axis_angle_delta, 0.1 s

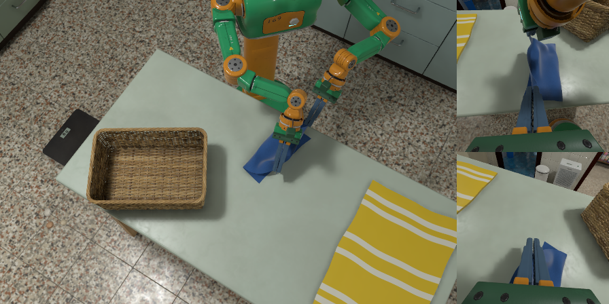R 562 -132 883, 58 -38 -72, -50 -86 5, 2. L 433 11 880, 43 -53 -73, -72 -69 8, 1. Camera 1056 -362 2274, -39 6 -92, 23 97 -3

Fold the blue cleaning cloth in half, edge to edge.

right position: -2.5 -2.6 3.8; rotation: 0.22 0.22 -0.95 3.7; gripper: 0.4
left position: -1.9 -1.5 3.3; rotation: 0.20 0.11 -0.97 3.1; gripper: 0.0
